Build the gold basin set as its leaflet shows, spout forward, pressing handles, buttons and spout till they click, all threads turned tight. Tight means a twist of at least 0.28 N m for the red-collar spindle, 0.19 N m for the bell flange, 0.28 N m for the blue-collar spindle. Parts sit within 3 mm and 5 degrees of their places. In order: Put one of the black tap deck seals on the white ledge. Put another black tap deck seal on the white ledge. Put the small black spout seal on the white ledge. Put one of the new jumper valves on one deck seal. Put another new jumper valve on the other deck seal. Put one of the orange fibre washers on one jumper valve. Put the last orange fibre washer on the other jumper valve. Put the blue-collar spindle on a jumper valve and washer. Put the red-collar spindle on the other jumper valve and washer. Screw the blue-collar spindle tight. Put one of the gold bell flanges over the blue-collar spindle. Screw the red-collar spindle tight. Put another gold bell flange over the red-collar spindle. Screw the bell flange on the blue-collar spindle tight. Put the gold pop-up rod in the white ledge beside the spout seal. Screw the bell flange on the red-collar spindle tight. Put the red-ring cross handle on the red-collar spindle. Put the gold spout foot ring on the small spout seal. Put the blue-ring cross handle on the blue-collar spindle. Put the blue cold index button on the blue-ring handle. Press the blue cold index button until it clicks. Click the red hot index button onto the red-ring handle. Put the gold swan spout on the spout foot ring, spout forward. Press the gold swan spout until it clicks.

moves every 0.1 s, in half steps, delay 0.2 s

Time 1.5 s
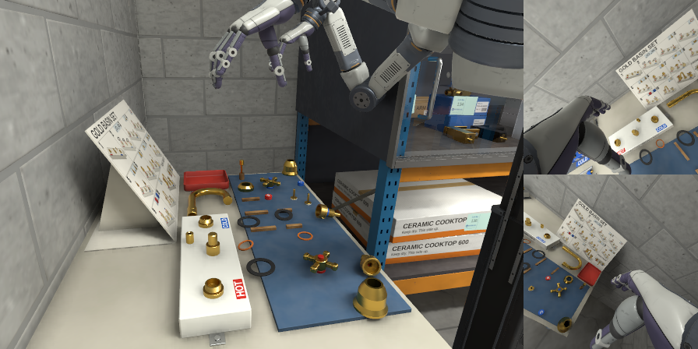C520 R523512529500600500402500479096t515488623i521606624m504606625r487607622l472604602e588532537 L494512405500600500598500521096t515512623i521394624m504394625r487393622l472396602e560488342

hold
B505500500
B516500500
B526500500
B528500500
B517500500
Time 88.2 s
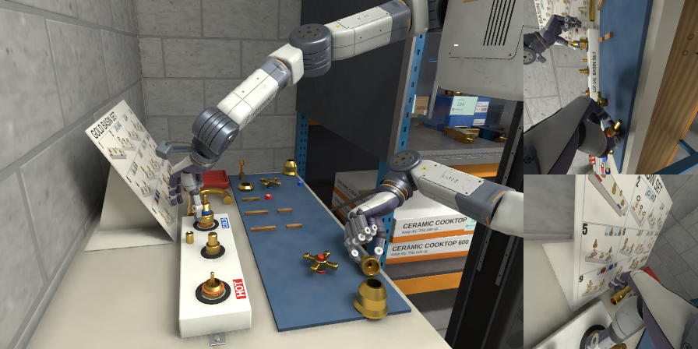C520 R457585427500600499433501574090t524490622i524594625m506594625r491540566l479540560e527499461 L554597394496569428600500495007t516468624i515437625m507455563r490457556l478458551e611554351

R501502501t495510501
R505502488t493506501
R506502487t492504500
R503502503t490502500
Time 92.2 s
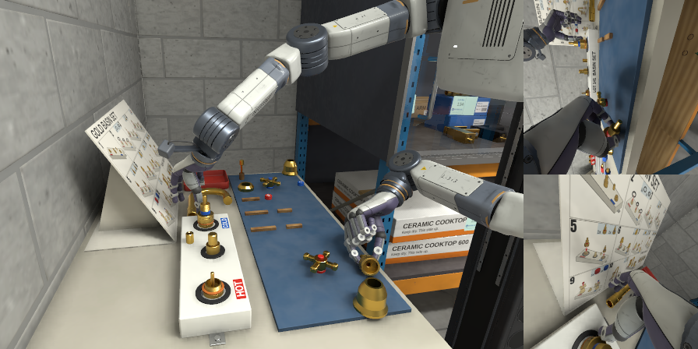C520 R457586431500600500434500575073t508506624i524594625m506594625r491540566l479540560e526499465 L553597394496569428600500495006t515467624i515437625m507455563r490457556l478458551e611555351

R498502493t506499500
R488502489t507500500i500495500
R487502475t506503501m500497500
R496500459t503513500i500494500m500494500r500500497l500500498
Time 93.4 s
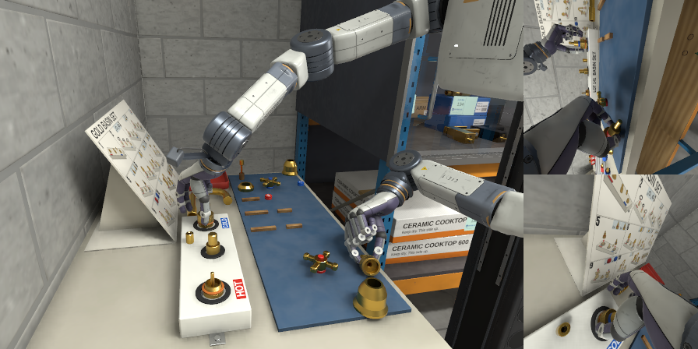C520 R465586420500600500429500570059t516510625i523583625m506583625r490540566l479539560e527500465 L554597394496569428600500495006t516467624i515437625m507455563r490457556l478458551e611554351

R507500495500460500500t500516499i500494499m500494499r500500497l500501498
R504500496499460499500t500503500i500497500m501497500r499500500l500501500e491482535
R504500496500458497500t500504500i500495500m501496500r500500501
R501500499500458500500t500497501i500496501m500496501
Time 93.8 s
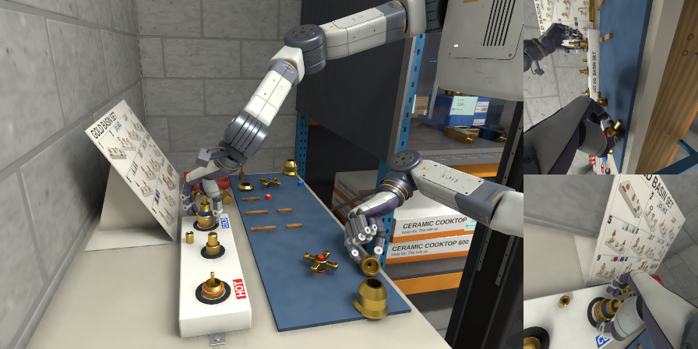C520 R468586420499600500414500552050t515515624i523579625m506580625r490540565l479539559e525499471 L554597394496569428600500495006t516467624i515437625m507455563r490457556l478458551e611554351

R503500500500460500500t500499500i500495500
R504502501500462500500i500495500m500495500
R504500498500474500500i500494500m500495500
Ri500495500m500495500
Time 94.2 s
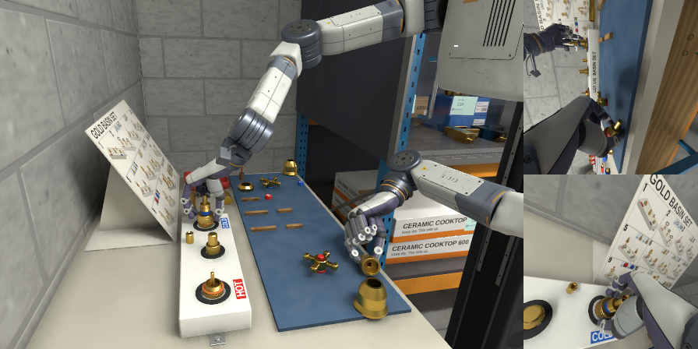C520 R468586420500600500403500525044t515516625i523574626m506574625r490540566l478540559e524496478 L554597394496569428600500495006t516467624i515437625m507455563r490457556l478458551e611554351

Ri500495500m500495500
Ri500499500m500495500
Rt500501500i500498500m500499500
Rt500509499i500495498m500497498r500500499l500500499
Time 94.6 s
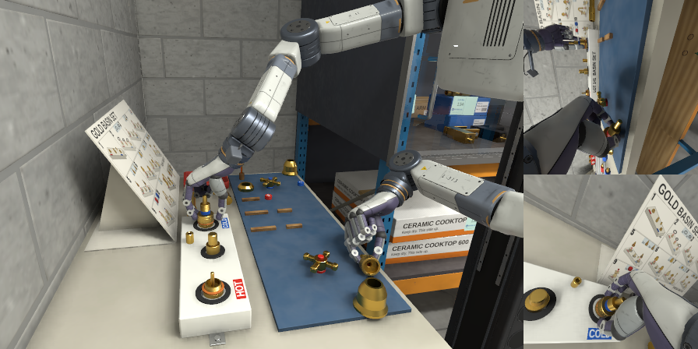C520 R469586419500600500401500514039t515515624i524568626m506569625r490540566l478540559e524495481 L554597394496569428600500495006t516467624i515437625m507455563r490457556l478458551e611554351

Rt501518498i499491498m500493497r500500497l500500498
Rt502525494i498488496m499489495l501500497
Rt502520495i498488496r500500497
R501500499500502500500t503528491i498484494m499486494r500500497l501501498
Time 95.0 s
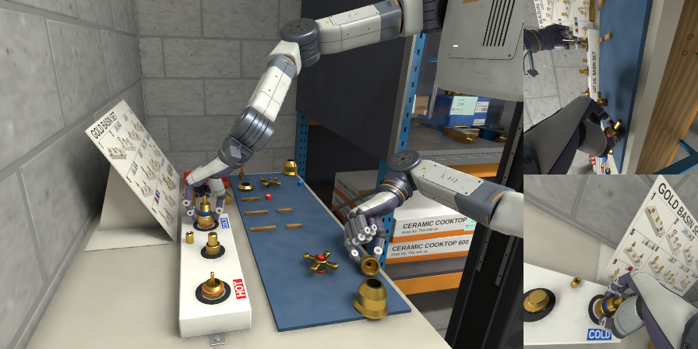C520 R468586419500600500401500514030t515522624i524566625m506566625r490540564l478540558e524495481 L553597394496569428600500495006t516467624i515437625m507455563r490457556l478458551e611554351

R501500499500508500500t503530490i498481494m500484494r500500497l500500498
R503500500500518500500t503534488i497479493m500481493r500500497l500500498
R503500500500528500500i497479493r500500497l500500498e502504477
R501500499500534500500t504534487l500501498
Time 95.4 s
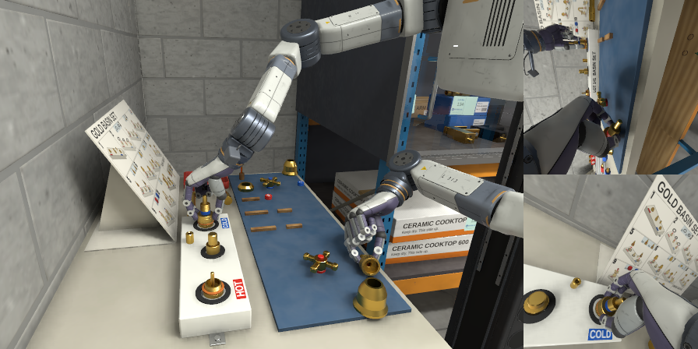C520 R468586419500600500402500520028t514524624i524566625m506566625r491540560l479540555e524496480 L554597394496569428600500495006t516467624i515437625m507455563r490457556l478458551e611554351

R503500500500536500500r500501497l500501498
R503500500500536500500l500501498
R503500500500536500500
R503500500500538500500t506535487r499501499l500501499
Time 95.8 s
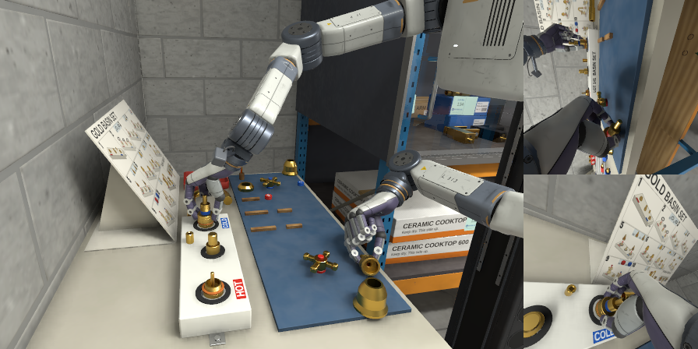C520 R468586419500600500409500541027t513523624i525565625m506565625r491541557l478541552e525497474 L553597394496569428600500495006t516467624i515437625m507455563r490457556l478458551e611554351

R501500499500538500500
R501500499501536499500e508508459
R501500499499536499500r500502499
R501500499500536500500
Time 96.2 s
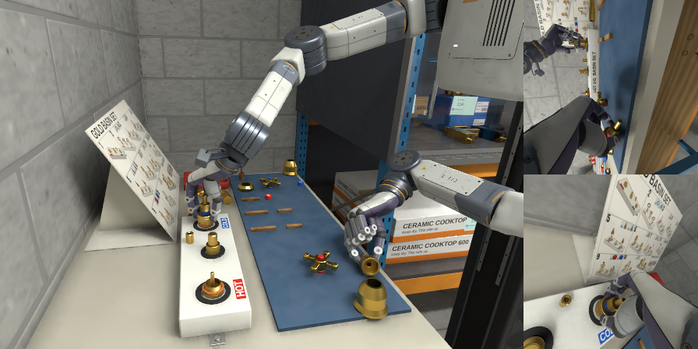C520 R468586420500600500420500560027t514523624i525565625m506565625r490542556l478542551e526500470 L554597394496569428600500495006t516467624i515437625m507455563r490457556l478458551e611554351

R501500499500538500500
R501500499500536500500
R501500499500538500500t508535487
R501500499500536500500
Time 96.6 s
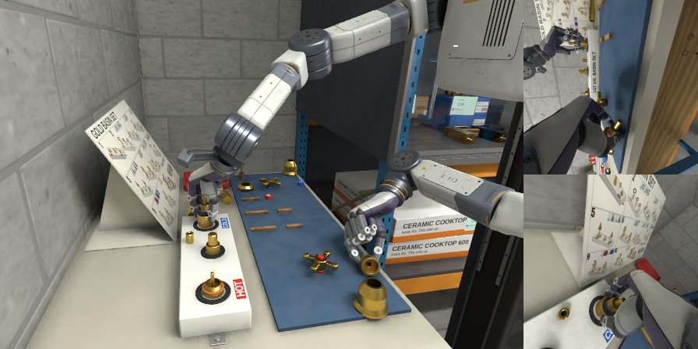C520 R468586420500600500440500580027t513523624i525565625m506566625r490543556l478542551e528502460 L554597394496569428600500495006t516467624i515437625m507455563r490457556l478458551e611554351

R501500499500538500500
R501500499500534500500
R500500497500530500500
R500500497500526500500t511535487m499480491 Lt500488497
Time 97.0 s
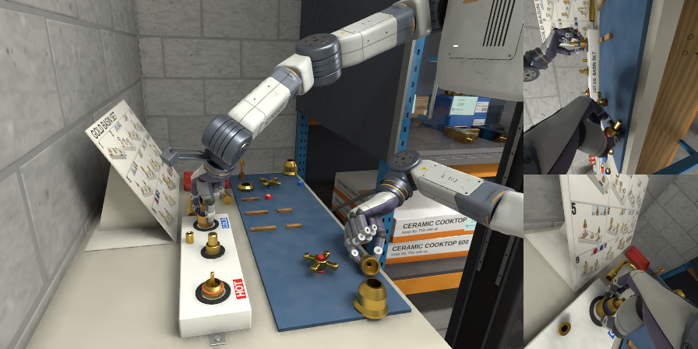C520 R468586420500600500460500592027t511523624i525564625m506566625r490543556l478542551e533505450 L554597394496569428600500495006t516467624i515437625m507455563r490457556l478458551e611554351

R504500498499522499500e556508408
R506498500t514535486
R506498500500506500500
hold
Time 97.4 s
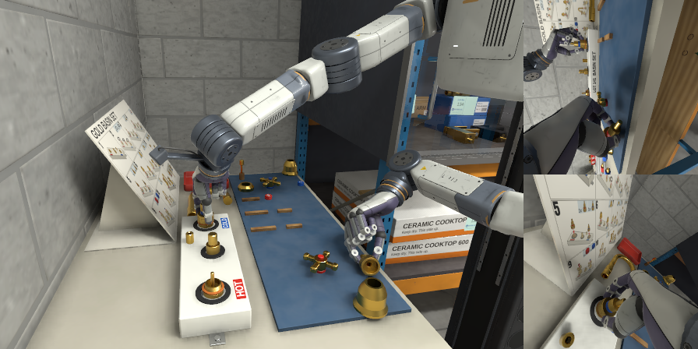C520 R468586420500600500473500596027t510523624i525564625m507566625r490543556l478542551e539506439 L554597394496569428600500495006t515467624i515437625m507455563r490457556l478458551e611554351

hold
R501498501500500500500
Rt514536486i495481493
hold
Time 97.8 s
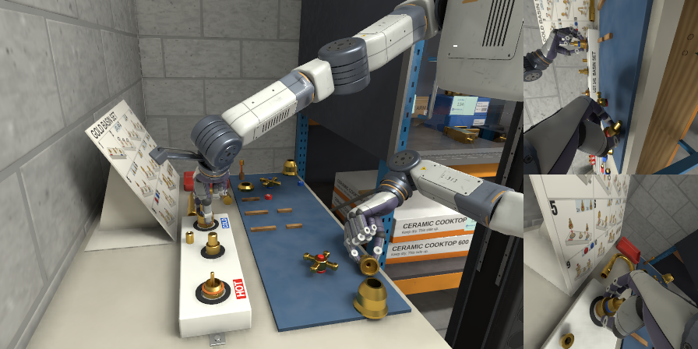C520 R468586420500600500473500596027t512523624i525564625m507566625r490543556l478542551e542506434 L553597394497569428600500495006t514467624i515437625m507455563r490457556l478458551e611554351

hold
hold
R500500500500500500500
hold
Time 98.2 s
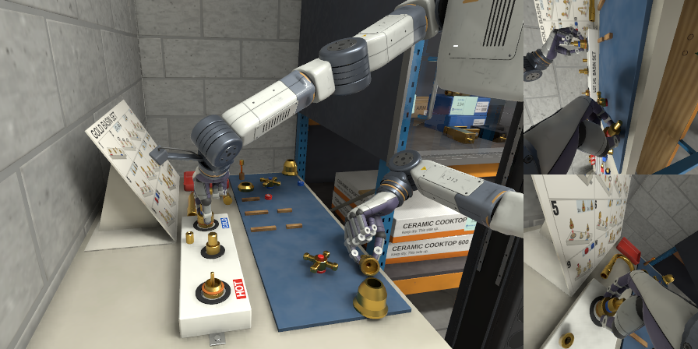C520 R468586420500600500472500596028t513523624i523565625m507566625r490543556l478542551e542506434 L553597394496569428600500495006t514467624i515437625m507455563r490457556l478458551e611554351

hold
Lt502488496
Rt509525493i498487496m499487495
R503500500500504500500t502506499i500497499m500497499e492498509
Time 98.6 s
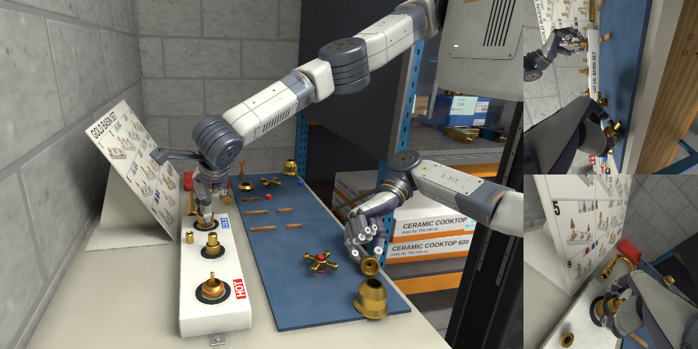C520 R468586420500600500471500596028t513523624i523565625m506566625r490543556l478542551e542507435 L554597394496569428600500495006t514467624i515437625m507455563r490457556l478458551e611554351

R504498498499506499500t500498500i500502500m500501500e487498518
Rt500497500i500504500m500503500e489498515
Rt501494500i499506500m500506500r500499501l500500501
Rt502491500i499511500m500511500r500498504l501498503
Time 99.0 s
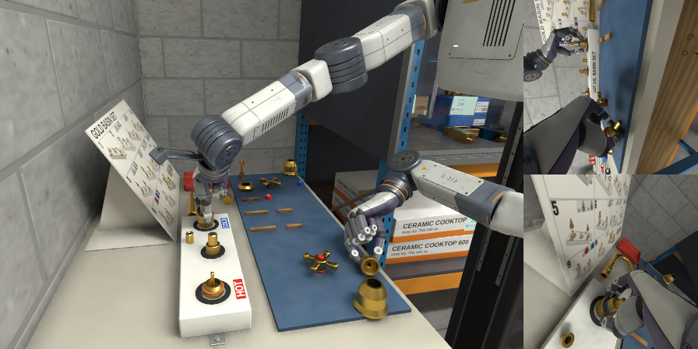C520 R468586420500600500473500596032t513521624i524567626m506568626r490543556l478542551e541506436 L553597394496569428600500495006t515467624i515437625m507455563r490457556l478458551e611554351

Rt502495500i500510499m500509499l501497504
R500500500t501499500i501505499m500504499r500499506l500499504
Ri501501500l500500503 Lt501491498i501508498
Rt500502500r500500502l500500503 Lt501493498i501507498
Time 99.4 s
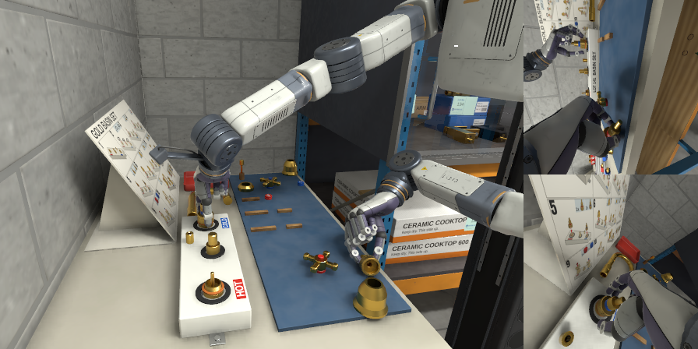C520 R469586419500600500474500597049t515514624i523578625m506578625r490541560l479540555e540506437 L554597394496569428600500495006t515467624i515437625m507455563r490457556l478458551e611554351

Rr500500502
Ri500499500r500500502l500500502 Li501507498
hold
Rr500500502l501500501
R499502499500498500500e491500519
R497502497500486500500r500499501e469500558
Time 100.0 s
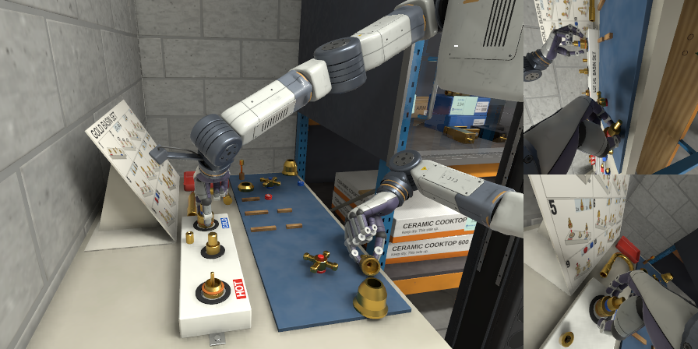C520 R469586419500600500474500597047t515516624i524577625m506578625r490541564l478540559e540506437 L554597394496569428600500495007t515468624i515437625m507455563r490457556l478458551e611554351

R497500500500476500500
R499500504500470500500
R500502503500470500500
R500500500500470500500e486508557
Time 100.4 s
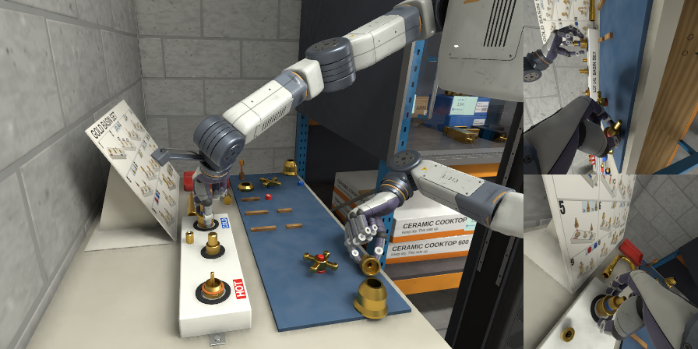C520 R469586419500600500466500594047t515516624i524577625m506578625r490540566l479540559e535506446 L554597394496569428600500495007t515468624i515437625m507455563r490457556l478458551e611554351

R500498497500460500500
R500500500500440500500
R499502501500422500500t500505500i500495500m500496500
R500502503499412499500
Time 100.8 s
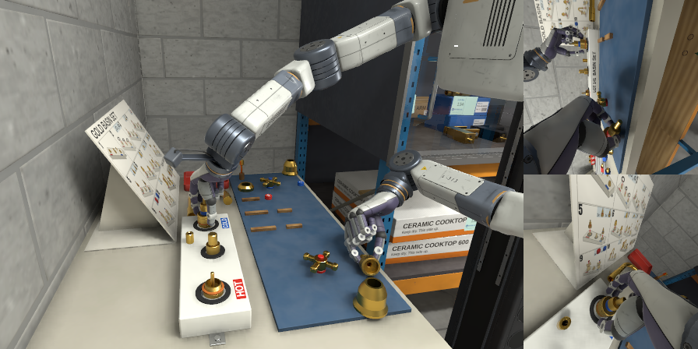C520 R469586419500600500446500584047t515516624i524577625m506578625r490540566l479540559e531507458 L554597394496569428600500495007t515468624i515437625m507455563r490457556l478458551e611554351

R501500501499426499500i500495500m500496500
R501498501499458501500t500503500i500495500m500496500e491486546
R500498497t500503500i500495500m500496500
Rt500503500i500495500m500496500
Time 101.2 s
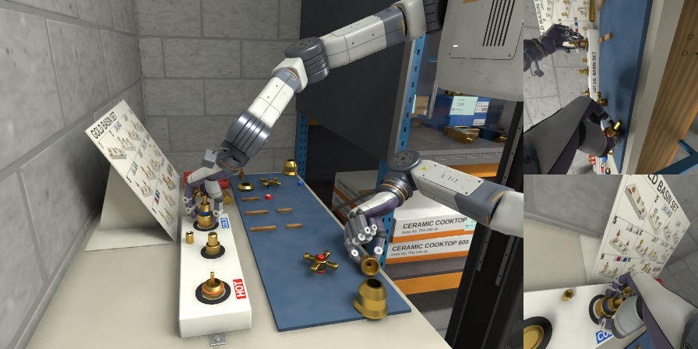C520 R469586420500600500409500541037t515520624i524572625m506573625r490540566l479540559e527505478 L554597394496569428600500495007t515468624i515437625m507455563r490457556l478458551e611554351

Rt500504500i500495500m500496500
Rt500499500i500501500m500496500
Rm500496500
Rt501508499i499495499m500498500
